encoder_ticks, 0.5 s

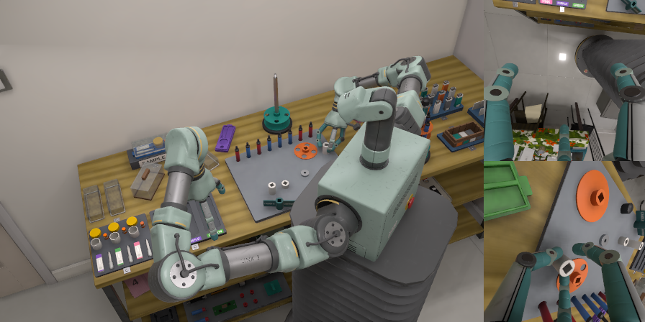R joints 50 77 -83 87 140 -71 -43, 350 -427 51, -5 53 -85, 61 69 39, 34, tips 0 -12 147, 20 11 147, -36 21 147. L joints 129 61 -91 120 -110 139 -79, 338 301 464, 0 0 -100, 0 -100 0, 142, tips 0 82 147, 71 -41 147, -71 -41 147. Torso joints 427. Base. Camera -240 797 1429, 45 -52 -73, -81 -58 -8
2614,2928,1108,3035,3636,1241,1562,34,0,-12,147,20,11,147,-36,21,147,3512,2748,1014,3412,802,3629,1145,142,0,82,147,71,-41,147,-71,-41,147,427,0,0,2048

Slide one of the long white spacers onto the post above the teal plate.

2615,2928,1108,3035,3636,1241,1562,28,0,-12,146,20,12,147,-27,15,147,3512,2748,1014,3412,802,3629,1145,142,0,82,147,71,-41,147,-71,-41,147,427,0,0,2048
